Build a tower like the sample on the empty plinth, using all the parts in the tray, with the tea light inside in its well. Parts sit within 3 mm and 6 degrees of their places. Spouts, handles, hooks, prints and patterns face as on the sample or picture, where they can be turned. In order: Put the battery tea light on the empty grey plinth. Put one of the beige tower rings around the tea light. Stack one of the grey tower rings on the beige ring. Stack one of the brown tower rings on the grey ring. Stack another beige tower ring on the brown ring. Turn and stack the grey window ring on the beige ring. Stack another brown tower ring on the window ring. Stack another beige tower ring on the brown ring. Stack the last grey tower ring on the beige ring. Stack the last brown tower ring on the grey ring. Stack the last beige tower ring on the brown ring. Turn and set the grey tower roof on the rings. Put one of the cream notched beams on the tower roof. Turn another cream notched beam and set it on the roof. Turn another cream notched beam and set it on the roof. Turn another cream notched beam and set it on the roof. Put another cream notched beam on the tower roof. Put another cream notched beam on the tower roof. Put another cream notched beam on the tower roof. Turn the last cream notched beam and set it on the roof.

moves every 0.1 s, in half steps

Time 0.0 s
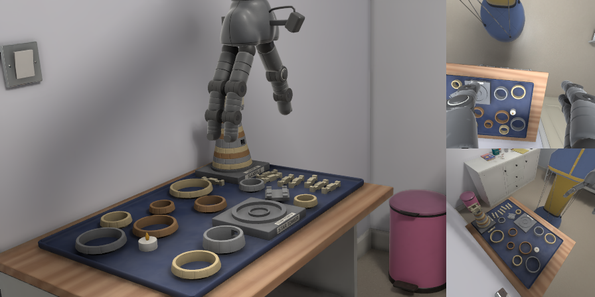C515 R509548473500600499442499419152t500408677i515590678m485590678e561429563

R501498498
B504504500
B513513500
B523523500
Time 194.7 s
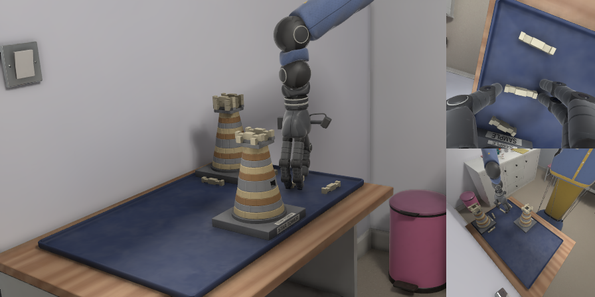C515 R541619607500600500461500408072t500452677i515547678m485547678e629480640

R500500498t500505500i500495500m500495500
R500498498t500502500i500499500m500499500
Rt500505499i500497500m500496500
Rt500508499i500495500m500494500
Ri500494499m500493499
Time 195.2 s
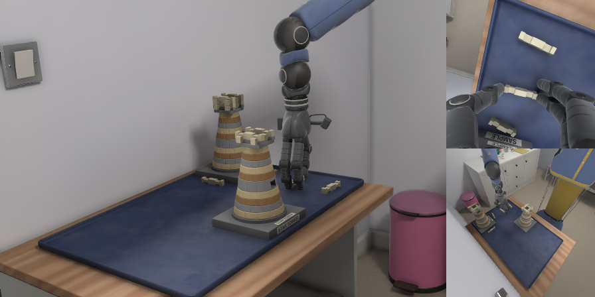C515 R541620607500600500461500408063t500457676i515542678m485543678e629480640

Rt500508499i500494499m500492499
Rt500506499i500497500m500493499
Rt500503500i500501501m500495500
R498486492t500502500
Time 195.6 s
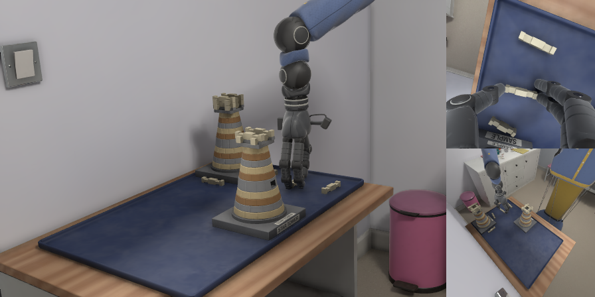C515 R541620607500600500461500408059t500458677i515536678m485543678e629480640

R497474486i500503501m500496500
R493460479500502500500t500502499i500502500
R488450470t500502500i500502500e491474496
R484436459t500501500e484464494
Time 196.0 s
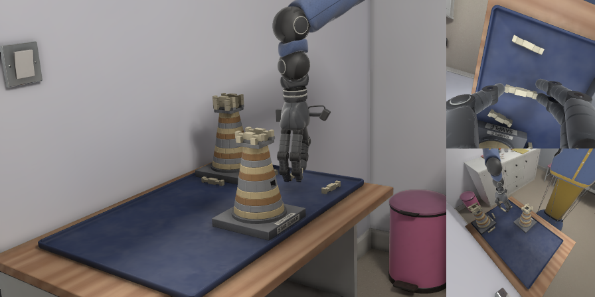C515 R540612602500600500460500408061t500457677i515539678m485543679e628476639

R480424451m500497499e477462491
R478418446500502498500e473462490
R478420444500504498500i500501500e475460490
R475420442e472460488
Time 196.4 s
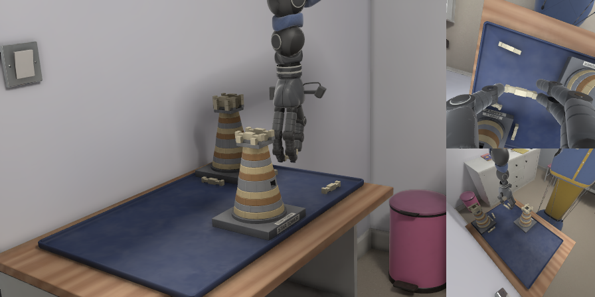C515 R536597593500600500459500409062t500457677i515540678m485543678e623466637

R475420442500502500500t500503500m500497500e469458485
R475418440500504500500i500499500m500496500
R477420440
R475424440e466454480
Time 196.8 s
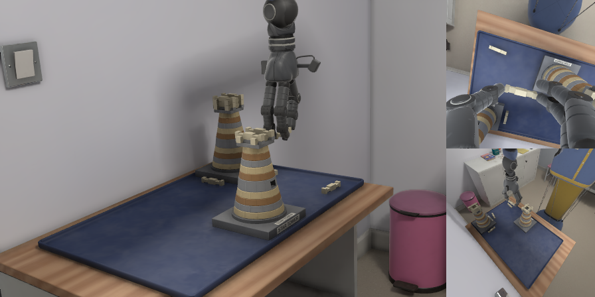C515 R530578578499600501457500410062t500457677i515540678m485543678e616456633

R474428436500502498500e459426467
R472440429500504498500m500497500e450432463
R469452425i500501500e449458469
R469472425498502500500t500502500e446480472
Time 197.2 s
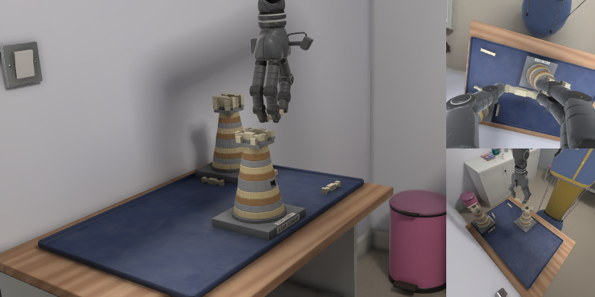C515 R524565563500600501456501410062t500457677i515539678m485543678e605442625

R469486425e444492475
R475500432t500501499e445502477
R478506444500502500500
R484508461
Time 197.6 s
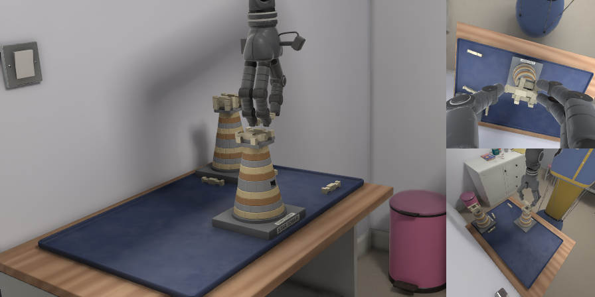C515 R518564549500600501454501411062t500457677i515540678m485543679e592440618

R491508473t500502500m500496499
R497504486t500504500i500498500m500495499
Rt500505499
Rt500505499
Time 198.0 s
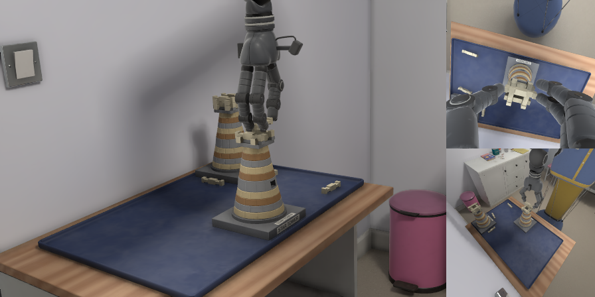C515 R517565546500600500454500411062t500457677i515539678m485542678e589441617

R501498496t500504500
Rt500502500i500501500m500496500
hold
Rt500502500m500497500
Ri500501500
Rt500501500
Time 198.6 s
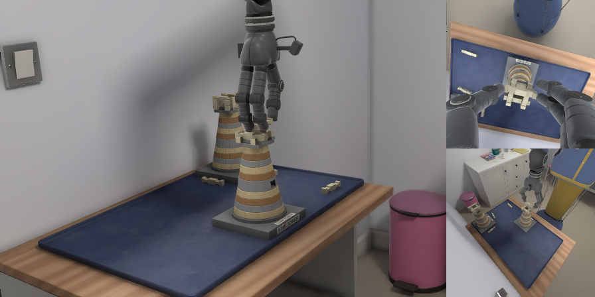C515 R517566545500600500454500411062t500457677i515540678m485543678e589442617

hold
hold
R501504498i500501500
R501510496
R499512496
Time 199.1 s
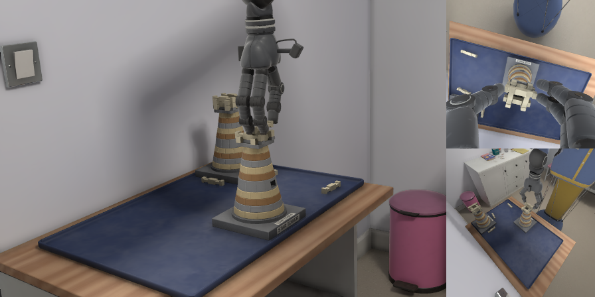C515 R517567545500600500454500411062t500457677i515540678m485543678e588443617

R500510498
R501508498
R501506496
Rt500502500
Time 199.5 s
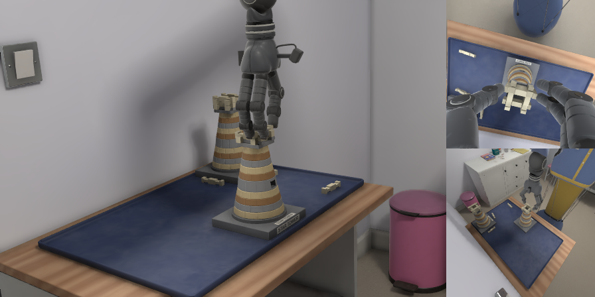C515 R517569545500600500454500411062t500457677i515540678m485543678e587444617

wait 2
Rt500501500m500498500
R501496498t500500499m500499500
Rt500498500i500502500m500502500
Rt500497500i500503500m500503500
Rt500496500i500505500m500505500
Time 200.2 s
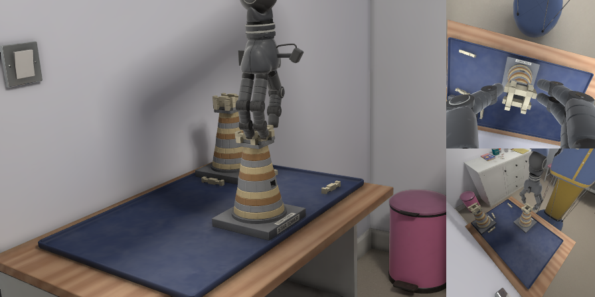C515 R517569545500600500454500411066t500455677i515542678m485544679e588444617

Rt500496500i500505500m500503500
Ri500504500
R500496498i500503500
R502488500
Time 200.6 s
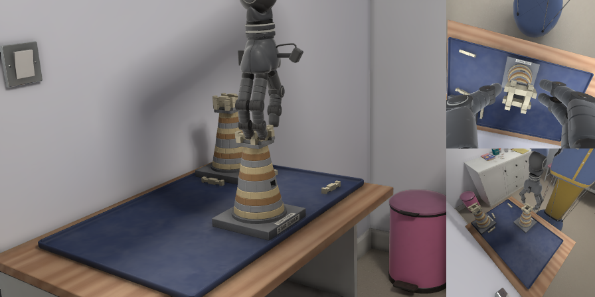C515 R517569546500600500454500411073t500451677i515547678m485547679e588444617

R507478502
R515470511
R524466523500502500500e545480514
R534466537500506500500
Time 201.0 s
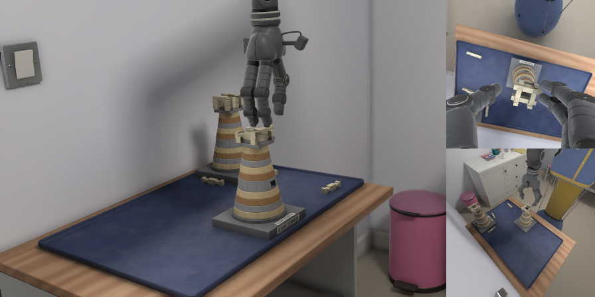C515 R521563550500600500453500412074t500451677i515547678m485547679e594441619

R543474547500508500500
R553492555500510498500
R558512560500514498500e578518534
R554532561502516500500e575530535
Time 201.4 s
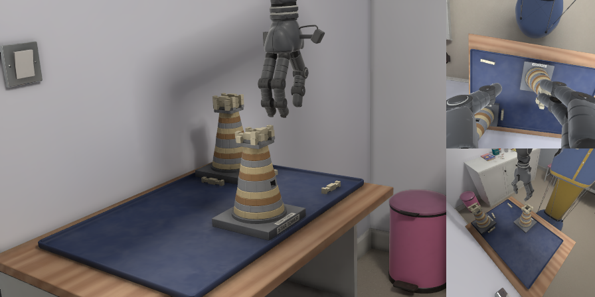C515 R532563563500600499445499416074t500451677i515547678m485547679e610441626

R551546555502518500500e566540533
R550560552502518500500e559548531
R547568548502518500500e554550528
R544572545500518500500
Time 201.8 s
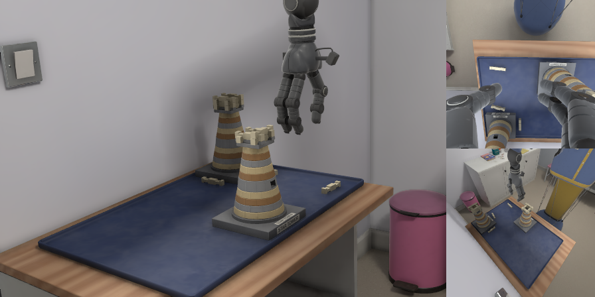C515 R543577576500600500434500425074t500451677i515547678m485547679e623451633

R542574545500516500500
R542574545502516500500
R542574543502516500500e546552518
R539574540500514500500e545548514
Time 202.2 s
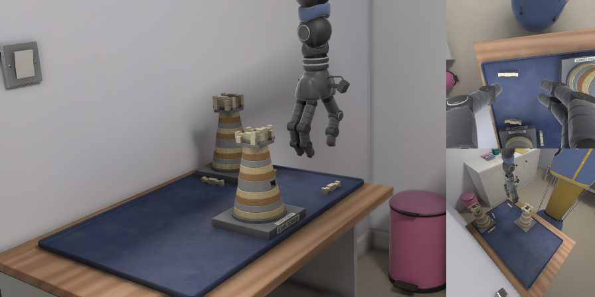C515 R552595587501600500425500434074t500451677i515547678m485547679e634463638

R536572537500514502500e544548512
R530562530502510501500
R524550521502506500500
R515538513
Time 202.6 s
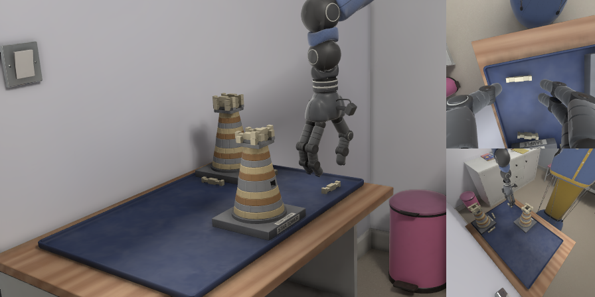C515 R558609593501600500421500439074t500451677i515547678m485547679e640472640

R510524508500502502500
R505510503
hold
R499496496502500500500
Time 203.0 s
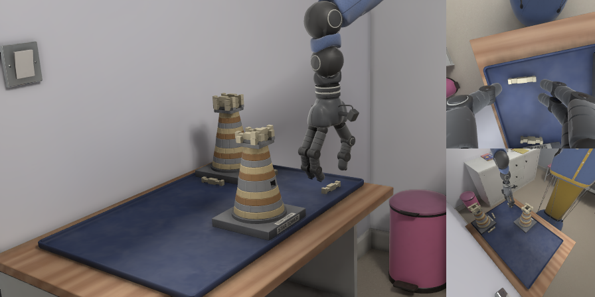C515 R559611594500600500420500439074t500451677i515547678m485547679e642475641

R499496496
hold
hold
hold
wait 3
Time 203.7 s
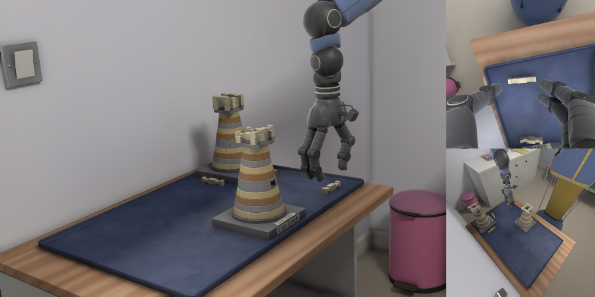C515 R558611594500600500420500439074t500451677i515547678m485547679e641475641

R499508496
R499518496e507528504
R499526496e512544505
R501530498
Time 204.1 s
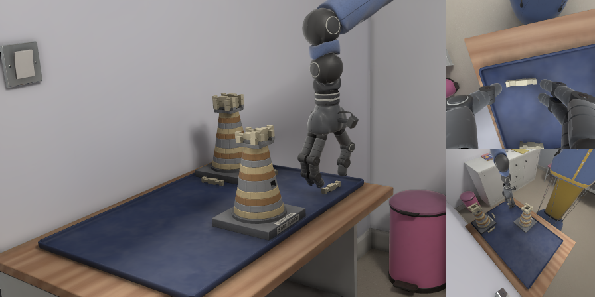C515 R558616594500600500420500439074t500451677i515547678m485547679e641480641

R501524498
R500514498t500504500i500496500m500496500
R499508496t500505500i500495500m500495500
Rt500505500i500495500m500495500
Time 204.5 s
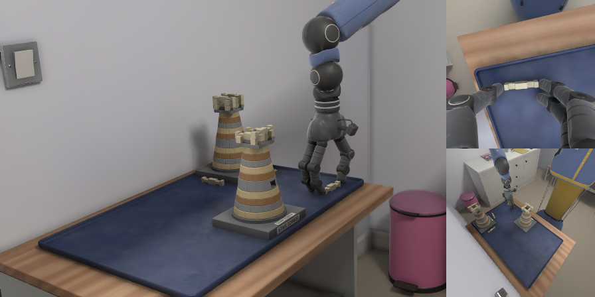C515 R558620594500600500420500439066t500455677i515544678m485544679e640483641

R501498498i500498500m500498500
Rt500505499i500496500m500496499
Rt500508498i500494499m500494498
Ri500493499m500494499
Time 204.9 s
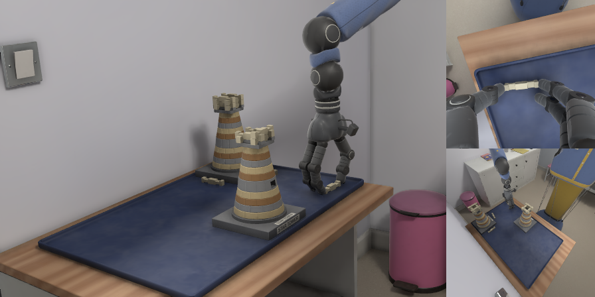C515 R558620594500600500420500439060t500458676i515543678m485538677e641483641

Rt500507499i500492499m500496500
Rt500505499i500493499m500499500
R499496496t500502500i500495499m500501500
R497486495t500501500m500502500
R492474492i500496499m500503500
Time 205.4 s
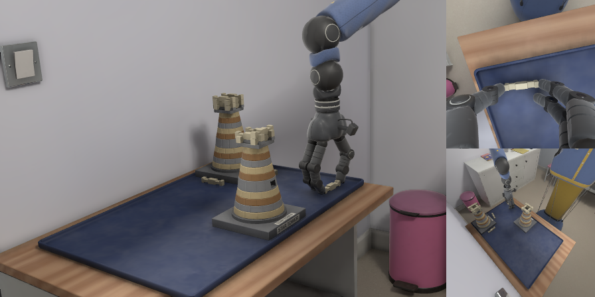C515 R558619594500600500420500439060t500458676i515543678m485537677e641482641

R484460485i500497500
R474448480t500502500m500502501
R465432474500498500500t500503500i500495500m500500501e472464495
R461422468t500504499i500494499m500498500e465456492
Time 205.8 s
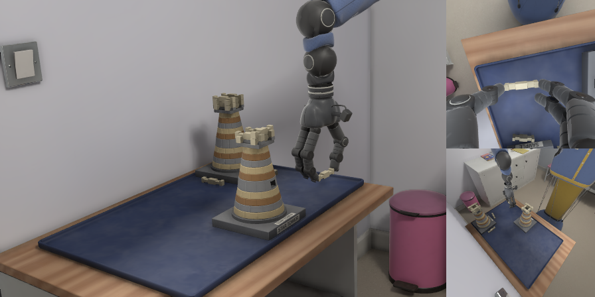C515 R553608590500600500421500439062t500457677i515543678m485540678e636477640

R456416463500498500500e463456491
R454416462500498498500t500503500i500496500m500499500e456458488
R451418461500496498500m500501500e453456487
R452418462t500502500i500497500e455454484
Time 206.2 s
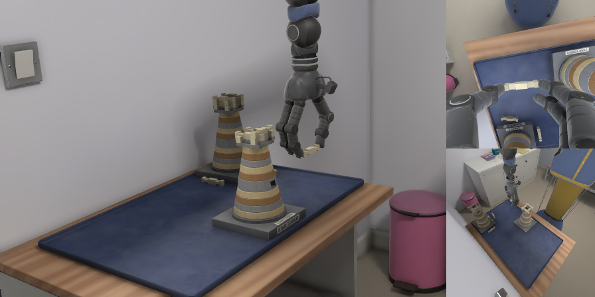C515 R544592583500600500422500438061t500457676i515543678m485538678e626466637

R452416462500498500500e461450483
R453416460500496500500t500501500m500501500e460450481
R451420459m500501500e454434472
R446428458500498500500e448422463
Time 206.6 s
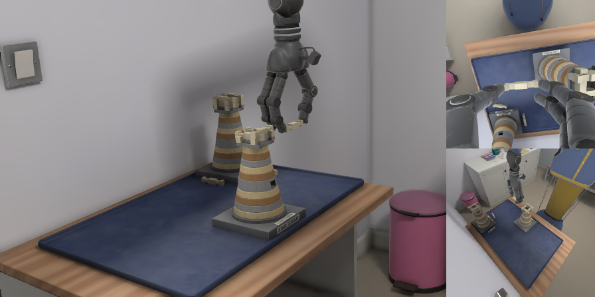C515 R532572573500600500424500435062t500457677i515543678m485539678e616452632

R441440453500496500500e443436462
R438456449i500496499e435436454
R436476450t500503499e431450455
R436490450500498500500e429482464
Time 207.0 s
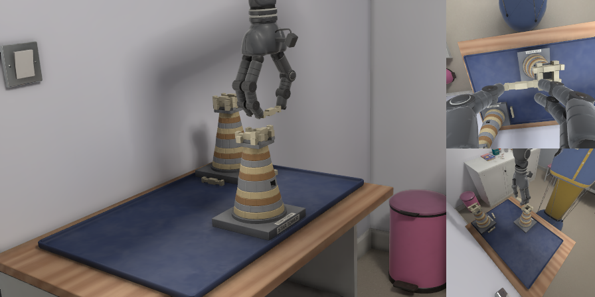C515 R520563564500600501425500434062t500457677i515543678m485539678e600437621

R443504454m500499500e438506476
R454510464498498500500t500503500i500496500e450512479
R467510473t500504500i500495500
R481508480m500499500
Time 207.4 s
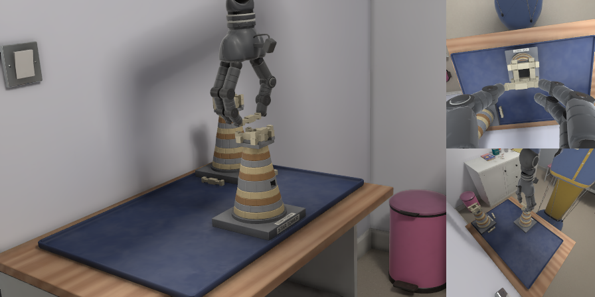C515 R508565555501600500426500433061t500457677i515543678m485539678e588438615

R491504488t500503500
Rt500502500i500496499m500501500
hold
Rt500501499i500497499
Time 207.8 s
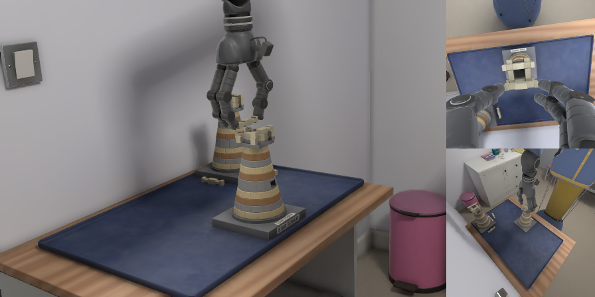C515 R507565553500600500426500433061t500457677i515543678m485539678e587439615

Ri500497500
hold
Rt500504500i500495500m500499500
Rt500507499i500493499m500497499
hold
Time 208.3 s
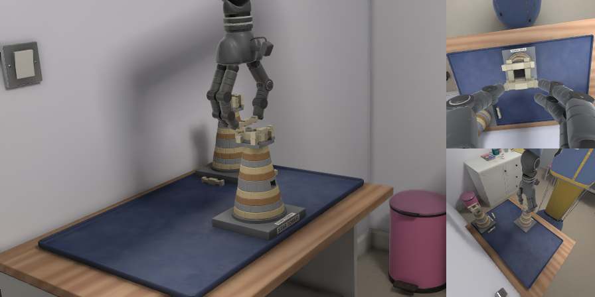C515 R507565553500600500426500433061t500457676i515543678m485539678e587439615

Rt500505499i500494499m500498500
Rt500503500i500495500m500501501
R500498498t500502500i500496499
R500506498t500501500m500502500
R502512500i500497499
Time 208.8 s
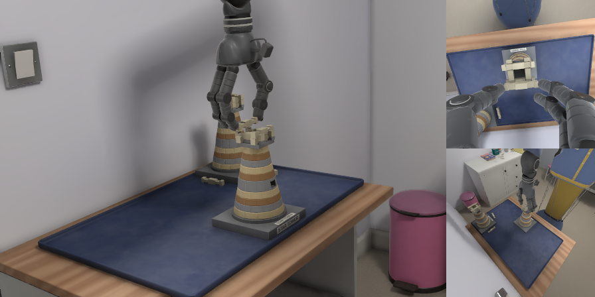C515 R507567553500600500426500433061t500457677i515543678m485539678e587439615

R502514500i500497500
R501510498
R501508496t500504500i500495500m500499500
R501506496
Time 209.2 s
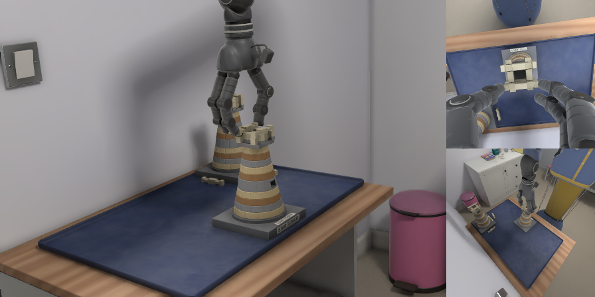C515 R507569554500600500426500433061t500457677i515543678m485539678e586441615

R501504498
Ri500496499
Rt500502499m500501500
hold
Rt500501500i500497500
R499496496t500501500i500499500
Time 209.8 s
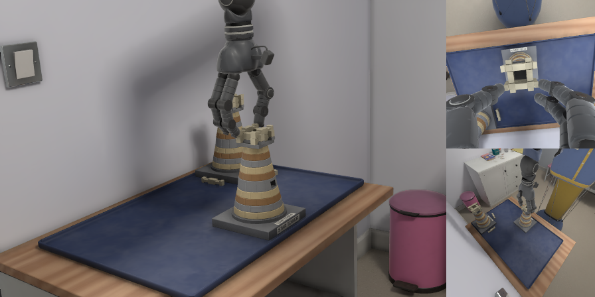C515 R507570554500600500426500433062t500457676i515543678m485539678e586442615

Rt500500501i500501500
Rt500498500i500502500m500502500
Rt500497500i500504500m500503500
Rt500496500i500505500m500505500
